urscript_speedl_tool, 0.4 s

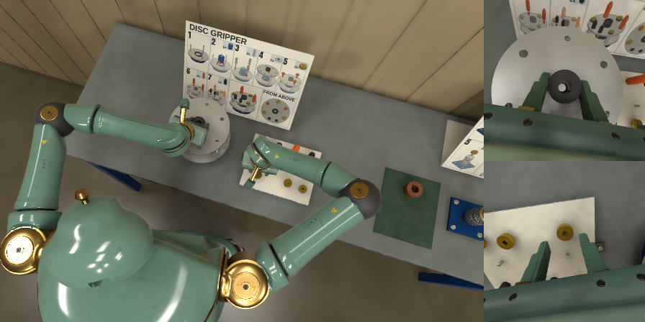R 69 1079 276, 1 100 -1, -98 1 21, 44. L -129 987 410, 22 80 56, 93 1 -38, 44. Base. Camera 2007, 1 96 28, 100 -1 0

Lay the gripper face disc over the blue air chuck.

speedl(in_tool([0.000, 0.000, 0.000, 0.00, 0.00, 0.00]), a=5) # right
rq_move(154) # right
speedl(in_tool([-0.009, 0.000, 0.016, 0.00, 0.00, 0.00]), a=5) # left
rq_move(174) # left
set_base([0.000, 0.000, 0.000])
